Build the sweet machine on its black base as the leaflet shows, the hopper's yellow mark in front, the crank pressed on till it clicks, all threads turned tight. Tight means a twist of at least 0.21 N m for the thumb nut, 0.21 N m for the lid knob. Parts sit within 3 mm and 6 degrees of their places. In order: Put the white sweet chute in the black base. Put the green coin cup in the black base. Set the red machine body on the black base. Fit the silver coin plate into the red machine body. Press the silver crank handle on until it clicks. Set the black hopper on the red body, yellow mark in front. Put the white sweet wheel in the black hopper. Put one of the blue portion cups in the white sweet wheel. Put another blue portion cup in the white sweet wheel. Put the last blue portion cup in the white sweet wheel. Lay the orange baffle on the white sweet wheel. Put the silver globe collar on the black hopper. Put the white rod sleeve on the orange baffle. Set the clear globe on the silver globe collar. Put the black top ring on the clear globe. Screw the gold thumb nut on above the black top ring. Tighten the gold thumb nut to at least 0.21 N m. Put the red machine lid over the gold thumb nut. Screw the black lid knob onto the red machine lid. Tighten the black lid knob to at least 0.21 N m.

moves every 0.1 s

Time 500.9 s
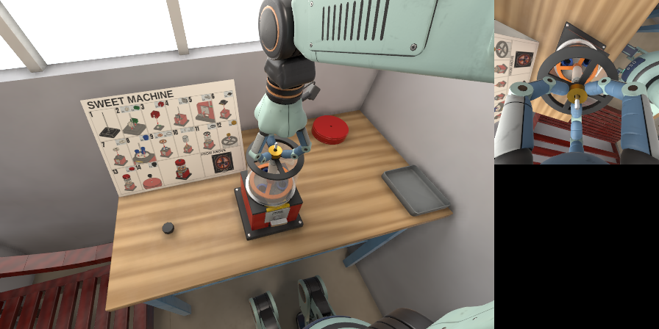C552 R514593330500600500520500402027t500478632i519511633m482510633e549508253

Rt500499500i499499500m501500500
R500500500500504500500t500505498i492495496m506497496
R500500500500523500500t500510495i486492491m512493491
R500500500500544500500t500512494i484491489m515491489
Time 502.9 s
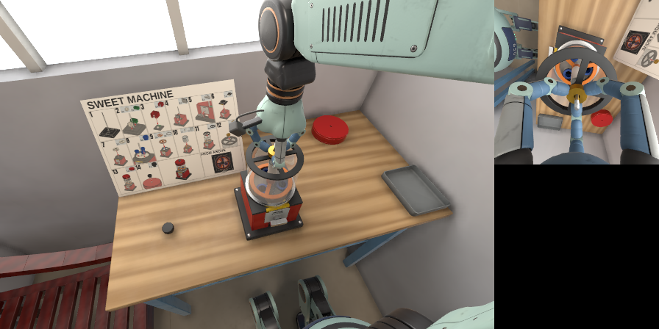C552 R514593330500600500502500600023t500480632i518510632m484509632e549508253

R498499500500555501500
R498499500500556500500
R498499500500555500500i478490483m520489484
R498499501500555500500
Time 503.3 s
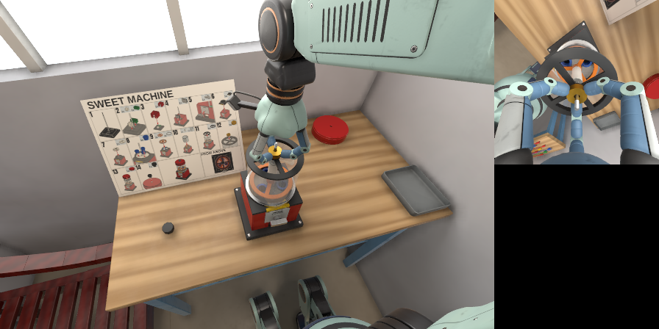C552 R514593330500600500581500558023t500480632i518510632m484509632e549508253

R498499501500556501500
R499499501500557501500
R499499501500556500500
R499499501500555500500t500511493i483492488m516491488
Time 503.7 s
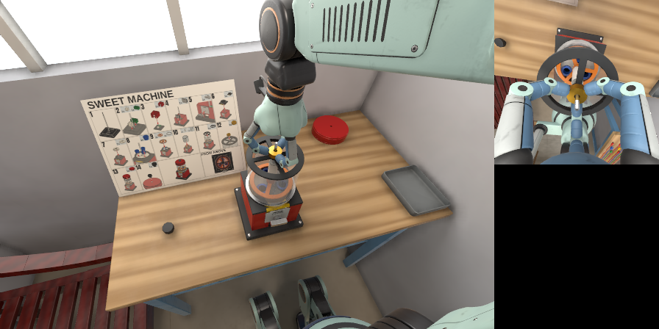C552 R514593330500600500599500489023t500480632i518510632m484509632e549508253

R499499501500556500500t500504498i493497497m506496497
R499499501500548500500t500499500i501500500m499500500
R499499500500509500500t500496500i503502500m497501500
R500499500500468500500t500494500i504502500m496502500
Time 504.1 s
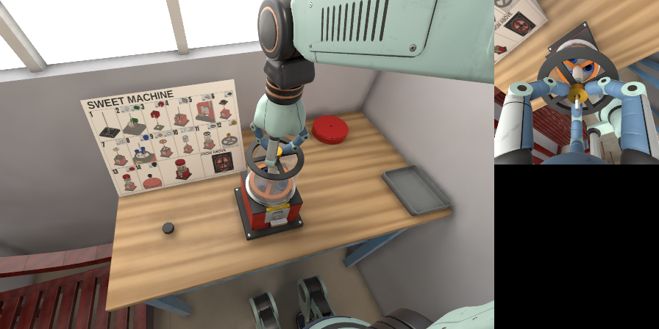C552 R514593330500600500572500431027t500479632i519511633m482510633e549508253

R500500500500448500500t500494500i505502499m494503499
R500500500500445500500t500497501i503501500m495503500
R500500500500445500500m497502500
R500500500500444500500
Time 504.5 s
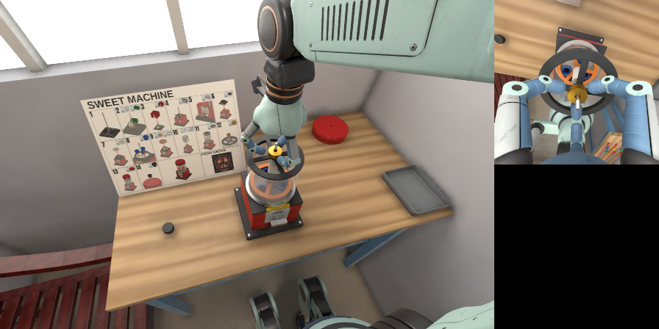C552 R514593330500600500600500503037t500474633i523513632m477513632e549508253

R500500500500444500500
R500500500500444500500
R500500500500444500500
R500500500500444500500
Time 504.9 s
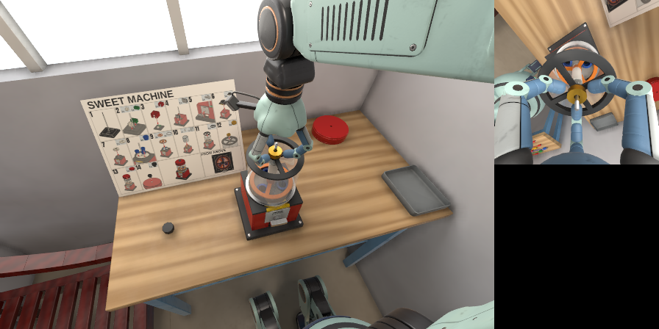C552 R514593330500600500564500577037t500474633i523513633m477513632e549508253

R500500500500445500500
R500500500500444500500
R500500500500444500500
R500500500500444500500
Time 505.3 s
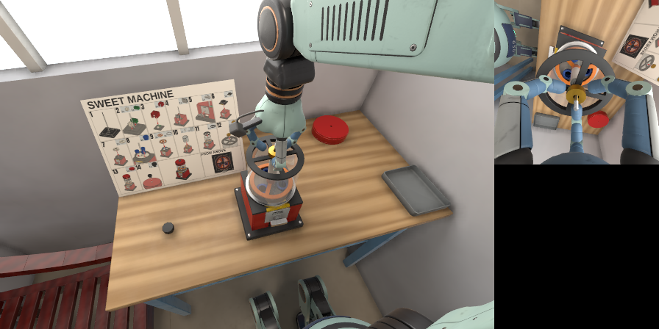C552 R514593330500600500486500599037t500474633i523513633m477513632e549508253

R500500500500445500500
R500500500500445500500
R500500500500444500500
R500500500501444500500
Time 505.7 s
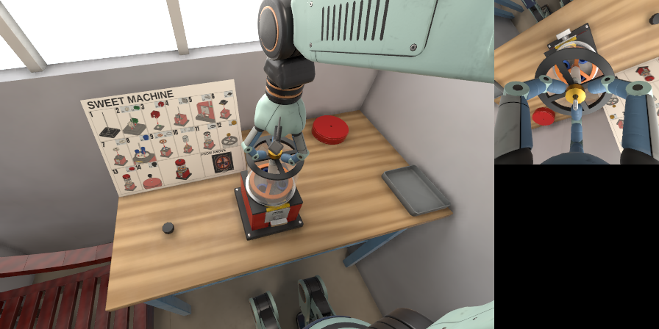C552 R514593330500600500418500557037t500474633i523513633m477513632e549508253

R500500500501445500500
R500500500500444500500
R500500500500444500500
R500500500500444500500
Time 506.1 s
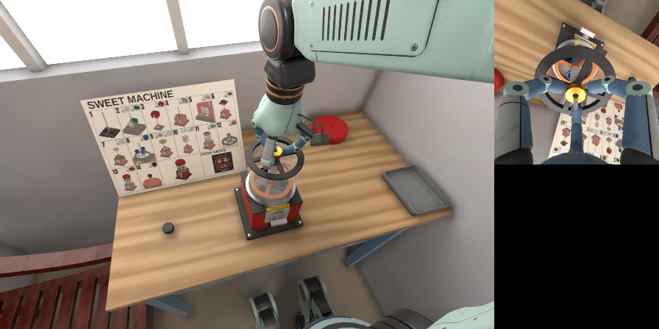C552 R514593330499600500403499477037t500474633i523513633m477513632e549508253

R501500500501444499500
R500500500501444499500
R500500500500444500500
R500500500500444500500t500506500i496498500m504498500
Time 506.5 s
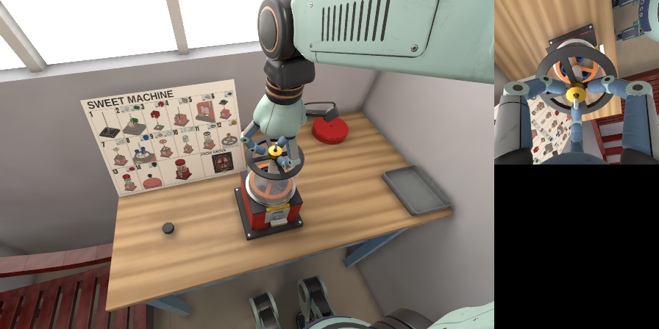C552 R514593330500600500452500412037t500474633i523513633m477513632e549508253

R500500500500445500500
R500500500500448500500i495498500m504498500
R500500500500468500500t500499500i496498500m504498500
R500500500500488500500i496498500m504498500
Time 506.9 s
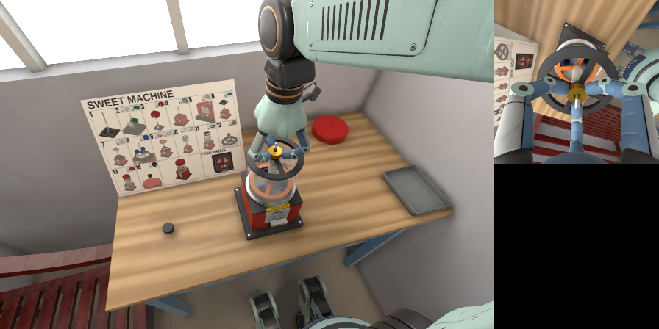C552 R514593330500600500516500401028t500479633i519511633m481511632e549508253

Ri500499500m504497501
Rt500500499i499499499m500499500
Rt500507496i491494494m508495494
Rt500513492i483490487m516491487
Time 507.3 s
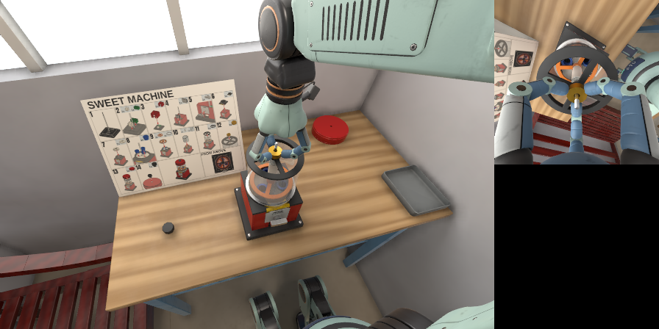C552 R514593330500600500520500402024t500479631i518510632m483509632e549508253

Rt500516490i478487482m521488482
R500499500500505500500i478487482
R500499500500525500500t500516490i477487481m522488482
R500499500500545500500
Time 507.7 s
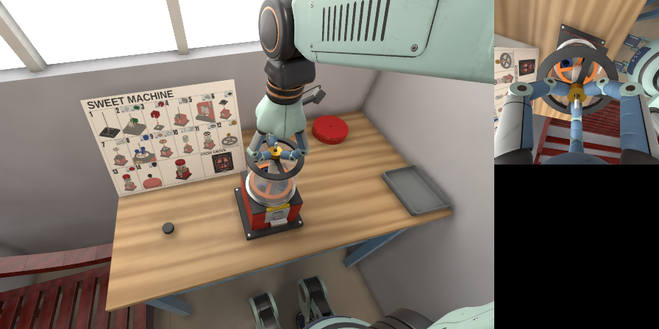C552 R514593330500600500495500400023t500480631i517510632m484509632e549508253

R500499500500554500500
R500499500500557500500
R500499500499556500500
R500499500499556500500
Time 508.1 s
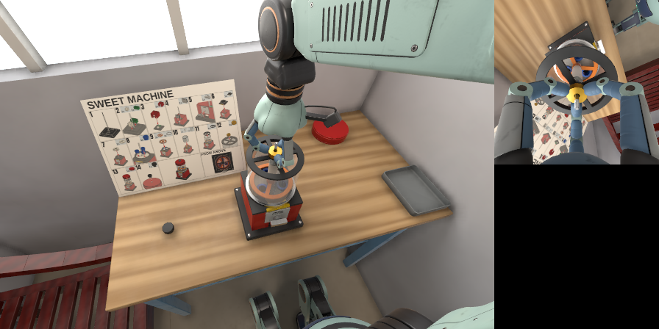C552 R514593330500600500430500429023t500480632i517510632m484509632e549508253

R500499499500556500500
R499499499500556501500
R499499499499555501500
R499499499499556501500
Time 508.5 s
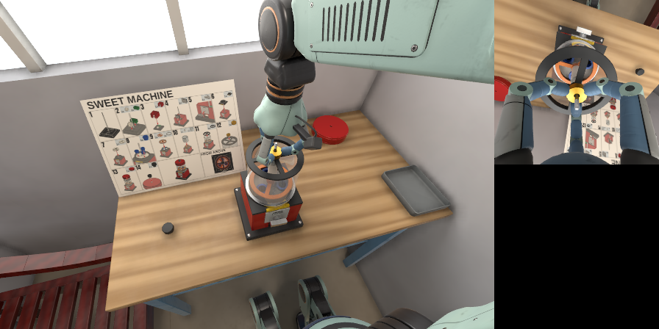C552 R514593330500600500400500503023t500480632i517510632m483509632e549508253

R499499499500557500500
R499499499500556500500
R499499499500556501500
R498499499500556501500
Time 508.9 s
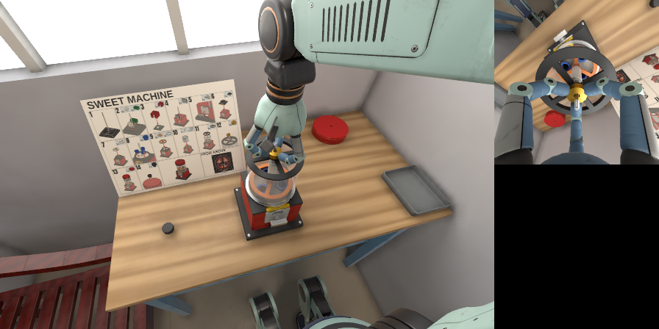C552 R514593330500600500436500576023t500480632i517510632m483509632e549508252

R498499499500556501500
R498499500500556501500
R498499500500556501500
R498499500500556501500
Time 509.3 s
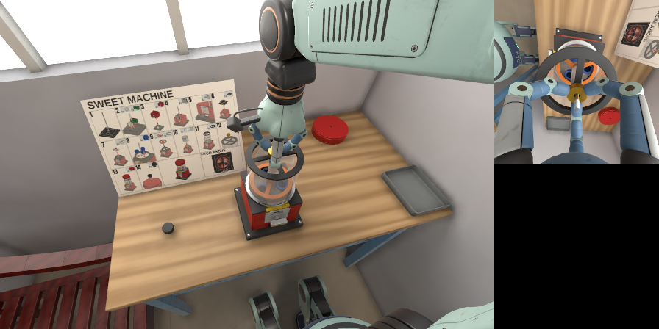C552 R514593330500600500524500597023t500480632i517510632m484509632e549508253

R498499500500556500500
R498499500500556500500
R498499500500557500500
R498499500500554500500
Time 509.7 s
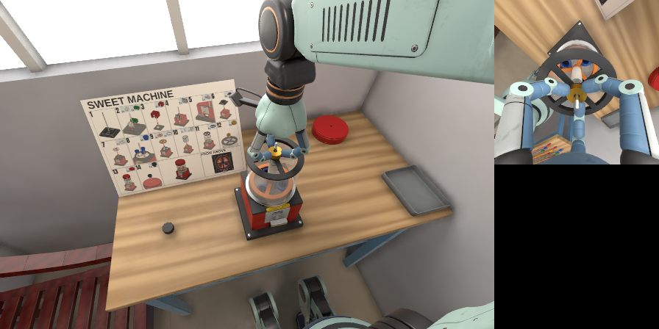C552 R514593330500600500588500548023t500481631i520504632m487515632e549508253

R499499500500539500500i473493480m519482481
R499499500500526501500i472496480m517479481
R499499501500521501500i471497480m516477481
R499499501500520500500i470498479m515477480
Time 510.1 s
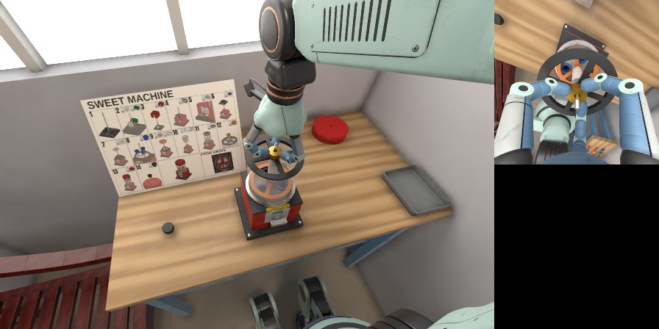C552 R514593330500600500599500514024t500481632i521503632m488516632e549508253

R500500500500496500500
Ri470499479m515475479
Ri471499479m516476480
hold
Ri471500480
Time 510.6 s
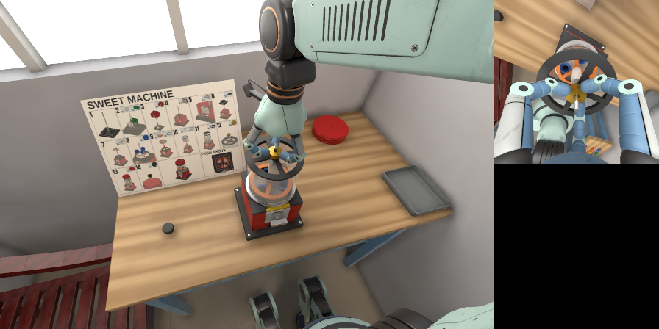C552 R514593330500600500598500518023t500481632i519504632m486515632e549508253

R500500500500500500500m516476480
hold
Ri471502480m516475480
hold
R500500499t500512492i475502484m514479484
Rt500505497i491498495m506491495
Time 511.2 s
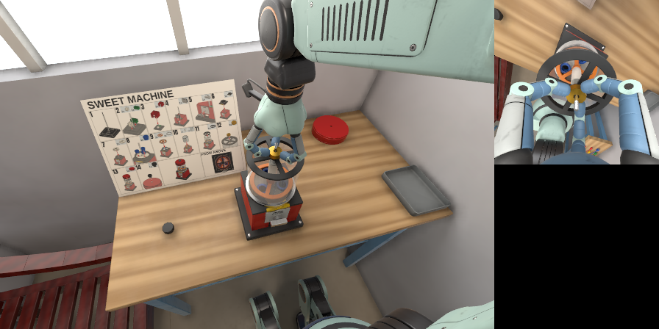C552 R514593330500600500598500519023t500481632i519505632m485515632e549508253

Rt500499500i501500500m499500500
Rt500497500i503502500m498501500
Rt500495500i504503500m495503500
Rt500490501i508508500m490502500
Rt500492501i505508500m491500500
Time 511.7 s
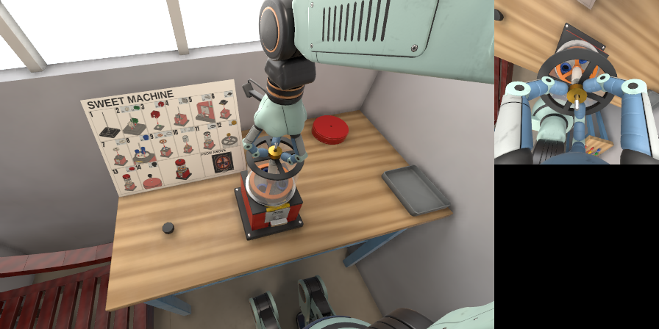C552 R514593330500600500598500518033t500475632i523508633m481517632e549508253

Rt500495500i503506500
R500499500t500499500i500503500m498498500
R500489501m499499500
R502478504500499500500t500496503i505505505m494503505
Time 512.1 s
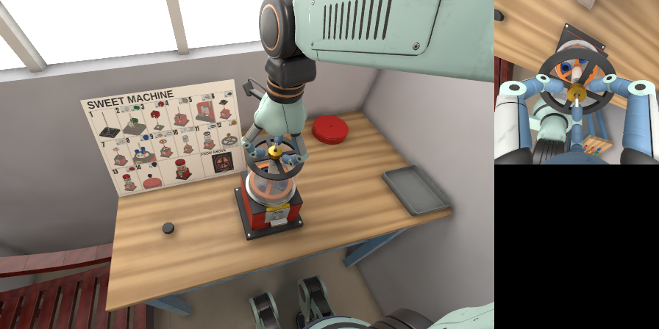C552 R514592330500600500598500518042t500471632i526514633m475515632e549508252

R508476516500496500500t500491509i512508512m487507512
R516480530500493500500t500474513i522513512m478512512
R523493539500492500500t500468511i530517509m470517509
R527506542500491500500t500462505i531518504m469518504
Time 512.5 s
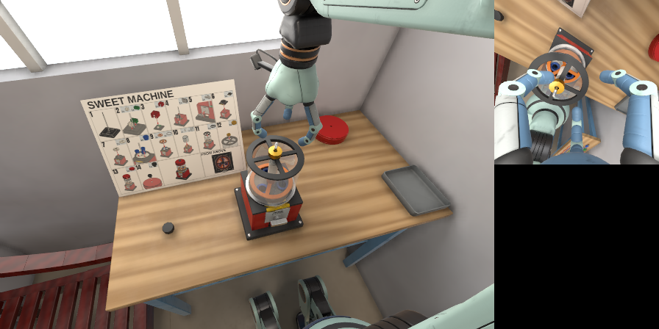C552 R521584341499600500596501527090t500448646i546526646m454527646e546509258

R528515542500491499500t500472501i525515501m475514501
R528519540501491499500t500482499
R528522538501490500500i505503499
R528524537501490500500
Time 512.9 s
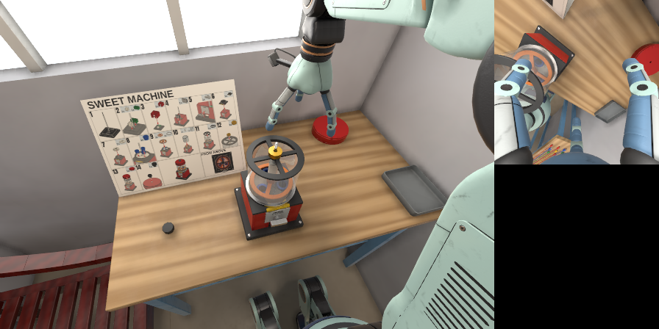C552 R531590357499600500592501538142t500419646i571541647m430541647e544513273

R529526537501490499500
R529527536501490499500
R528528535501490499500
R528529534500490500500
